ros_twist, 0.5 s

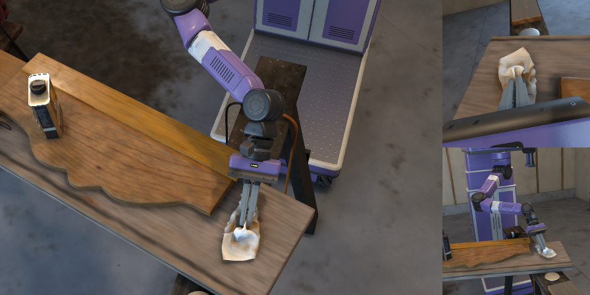R 993 50 816, 74 8 -67, 11 -99 0, 3. Camera 1563 175 1959, -54 -17 -83, -30 95 0

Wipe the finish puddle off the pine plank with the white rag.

twist: {linear: {x: 0.093, y: -0.012, z: 0.000}, angular: {x: 0.00, y: 0.00, z: 0.00}}
gripper: {position: 0.005}
